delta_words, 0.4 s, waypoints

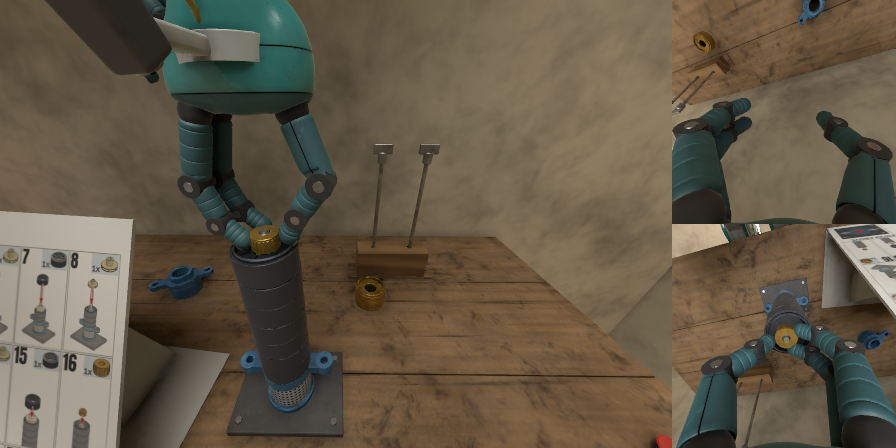R -57 93 165, 1 100 0, -99 1 16, 16, tips 0 -18 145, 12 18 147, -12 11 145. L -233 -39 379, 16 92 35, -93 2 38, 73, tips 0 46 145, 12 -44 146, -12 -45 147. Base. Head 0 29. Camera 354, 0 48 88, 100 0 0

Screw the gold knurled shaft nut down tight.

R near 1 cw 7 close 16t500532482i500473487m500480490 L right 0 open 1t500500500i500500500m500500500
